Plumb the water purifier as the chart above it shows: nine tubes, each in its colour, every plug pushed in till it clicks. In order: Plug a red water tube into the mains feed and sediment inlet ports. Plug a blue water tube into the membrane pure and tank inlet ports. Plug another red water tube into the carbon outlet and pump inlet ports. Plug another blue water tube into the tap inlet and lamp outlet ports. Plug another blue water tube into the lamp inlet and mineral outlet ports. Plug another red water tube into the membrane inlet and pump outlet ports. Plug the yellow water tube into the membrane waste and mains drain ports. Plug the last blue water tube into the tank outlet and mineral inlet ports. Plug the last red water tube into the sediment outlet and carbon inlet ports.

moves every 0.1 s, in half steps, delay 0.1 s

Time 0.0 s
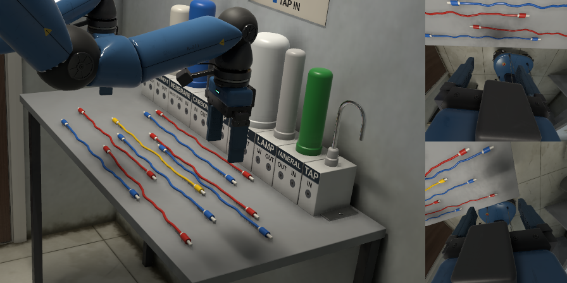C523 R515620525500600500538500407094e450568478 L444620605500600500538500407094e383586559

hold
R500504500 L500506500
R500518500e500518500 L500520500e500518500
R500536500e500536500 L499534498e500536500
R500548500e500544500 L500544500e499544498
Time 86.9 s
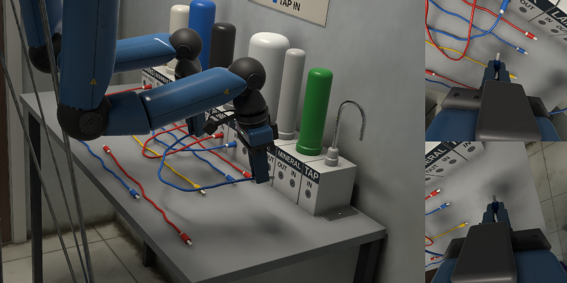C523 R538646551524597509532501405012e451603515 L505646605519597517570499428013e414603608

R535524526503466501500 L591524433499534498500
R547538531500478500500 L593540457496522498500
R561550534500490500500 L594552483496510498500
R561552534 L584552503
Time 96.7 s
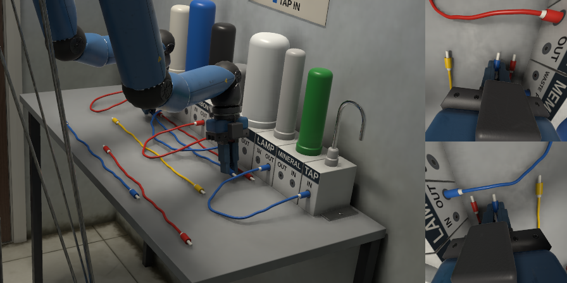C523 R524665601514597478416500446012e475597546 L465666698487597522587500549012e418600628

R454434468498462501500 L463434452500536500500
R442448459498454501500 L455448441500546500500
R439456454498450501500 L452456435500550500500
R444462454498448501500 L456462431500552500500
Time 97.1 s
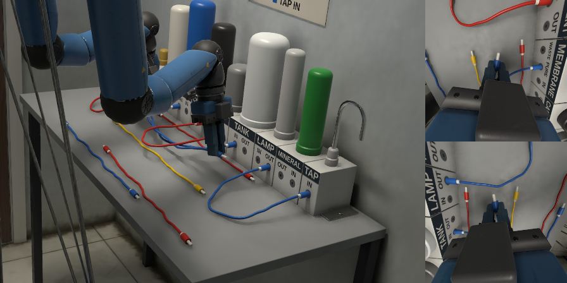C523 R513652594520597483435500424012e467602535 L457652687495597525598499521012e407603616

R455470457500446500500 L475470424500552500500
R468478460500446500500 L495476418500552500500
R484484463500448500500 L512484412500552500500
R492488465501448502500 L524488408497552499500
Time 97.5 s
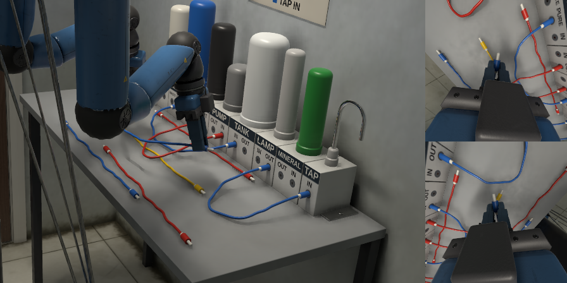C523 R505645585525597493471500404012e458604519 L453646670505596526598499482012e393603603

R496492468503450501500 L533492408497550499500
R501494474504454500500 L542494407498546497500
R514500485504460500500 L559500409497540495500
R528504496504466500500 L577506413494534494500
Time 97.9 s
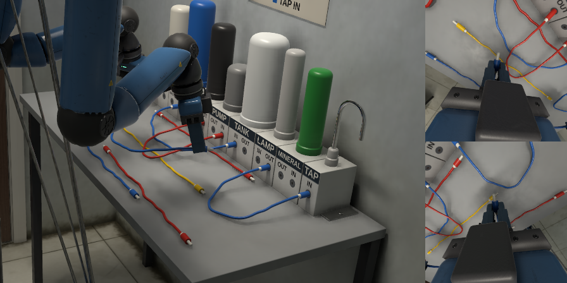C523 R505644578525597505507503400012e452603508 L462644649515596522585498448012e383601600

R536508503505470502500 L588510416493530495500
R538510506505472502500 L593510417493528495500
R539510508507474501500 L595510416493528495500
R539510508508474502500 L594510415493528495500
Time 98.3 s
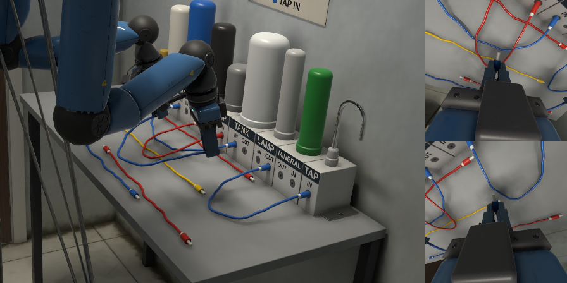C523 R512646579522597514530507405012e450603509 L481646631523596514571493430012e388603607

R538510506508474502500 L594510415494526494500
R540512505505474502500 L594512419494524494500
R550520506505480502500 L599520430493520495500
R560530508505486502500 L602530445493514495500
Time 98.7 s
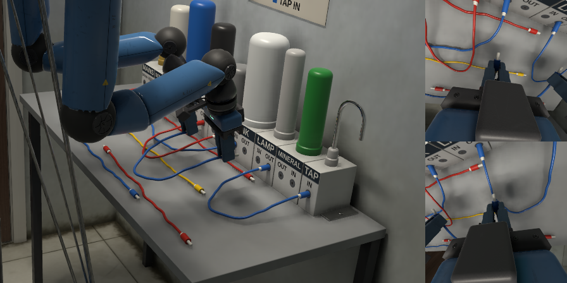C523 R521648580517596523548512413012e452603513 L501649613528596505556488418012e403604610

R572538510505494502500 L607538458495506496500
R578542511 L607542469495502496500
R571540512503500501500 L593540482
R559534515 L575534494496500498500
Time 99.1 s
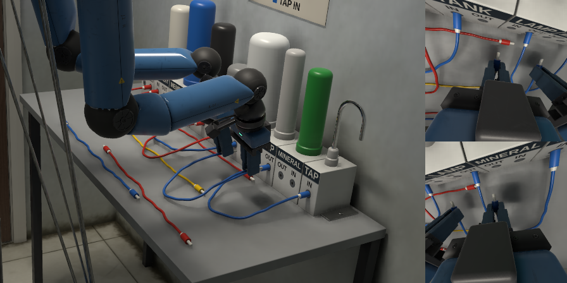C523 R537657583514595527551516416012e462603521 L524658605530595500551484415012e424601609

R539522512 L548522503
R519510510 L526512509
R507504505500500500500 L511504507
hold
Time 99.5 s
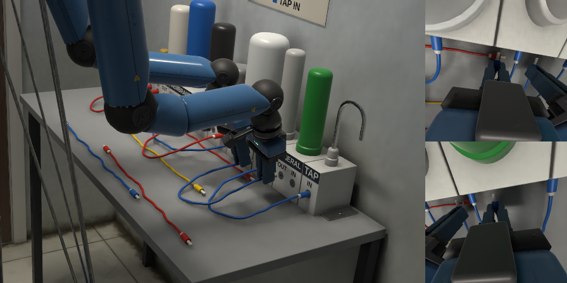C523 R545662585514595527551517416012e469603526 L533662605531595499551483416012e435597609

hold
hold
hold
hold
hold
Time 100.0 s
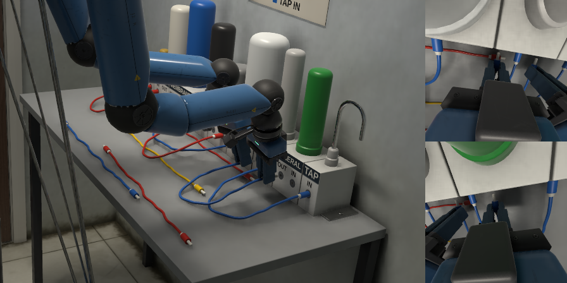C523 R545662585514595527551517416012e470602526 L533662606531595499551483416012e435597609

hold
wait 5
R501498502 L503500501
R505498504 L506500503
R510500506 L510498506
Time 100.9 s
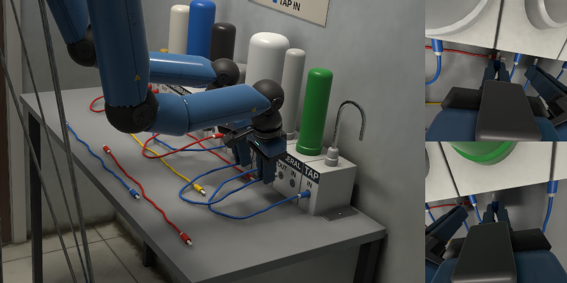C523 R545662586514595527551517416012e470602526 L533662606531595499551483416012e436597609

R516500507 L514498508
R518498511 L518498511
R519498512 L519500512
R520498511 L520500511
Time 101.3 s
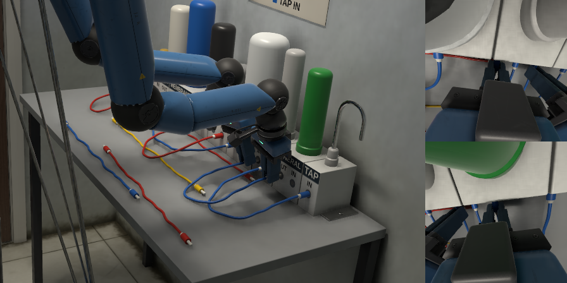C523 R548662587513595527551517416012e473602528 L536662607530595499551483416013e439595609

R524498514 L523500512
R524498514 L524500514
R527500515 L527500515
L522500511501498497500
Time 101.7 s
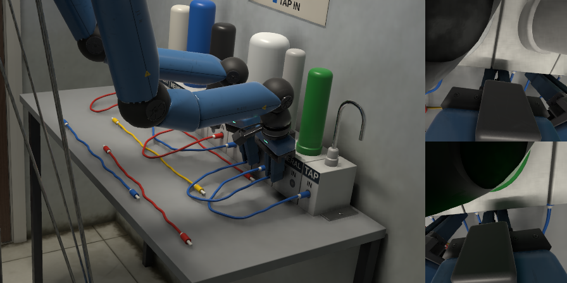C523 R550662588512596526551517416012e477601530 L538662609530595499551483416013e443594610

R517498509 L518500508
R510498506 L512500505
R504498502 L505500502
R500498500 L500500500
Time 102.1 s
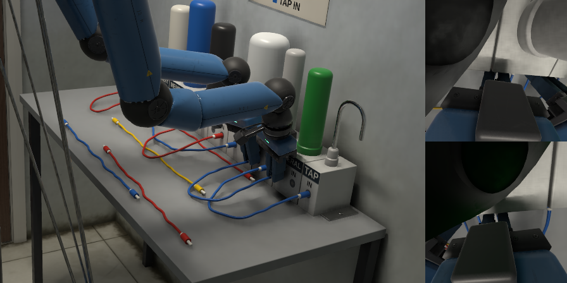C523 R551662589512596526551517416012e477601531 L538662609529596498551483416013e443593610

R497498499 L498500497
R497498499
hold
R497498499
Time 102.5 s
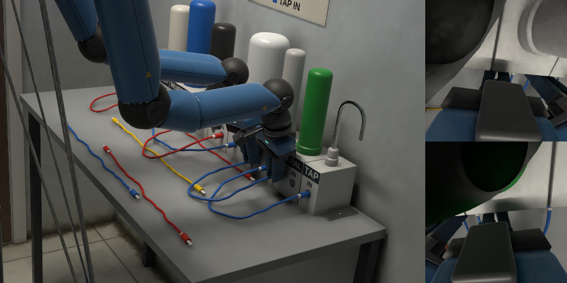C523 R551662589513595527551517416012e475601530 L538662609530595499552483416013e441594610

hold
R497498499500500500515 L497500499500500500514
R497498499500500500510 L496500498500500500509
hold
R496498498
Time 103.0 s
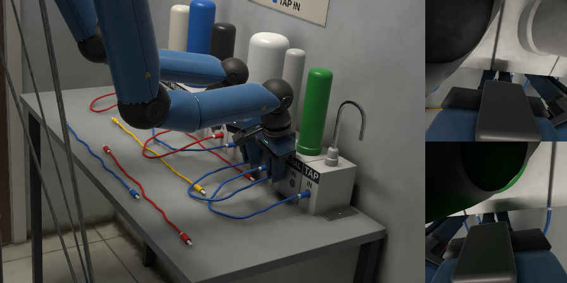C523 R551662589514595527551517416012e475601530 L538662609530595499552483416022e441594610

L500498500
hold
R499498498 L498496501
R493484495 L491484496
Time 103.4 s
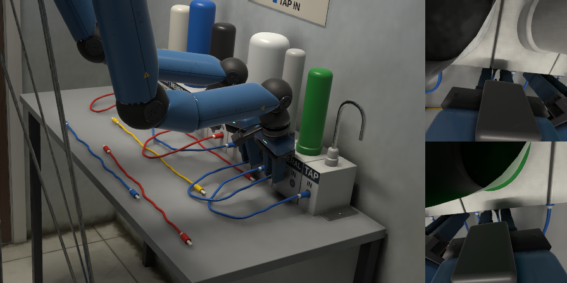C523 R550662588514595527551517416022e475601529 L538662608531595499552483416022e441594610

R480466489 L480468489
R459452477 L458452475
R443448468 L444446465
R446460469 L445460467
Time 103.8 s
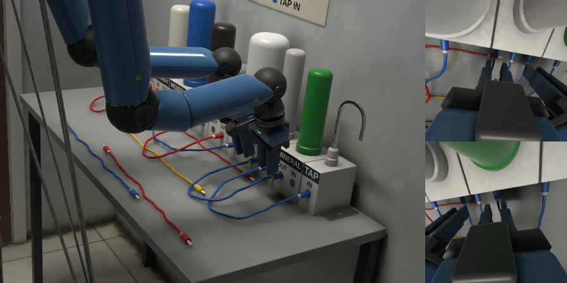C523 R544654585514595527551517416022e470602526 L532654605531595499552483416022e435597609

R458478475 L459478477
R480492489 L480492489
R496500498
hold
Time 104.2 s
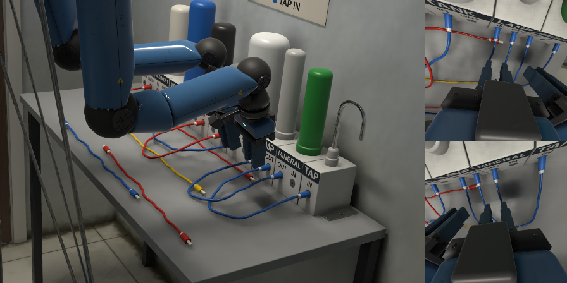C523 R536649580514595527551517416022e462603521 L524650600531595499551483416022e427600608

hold
hold
B500505500
B500515500
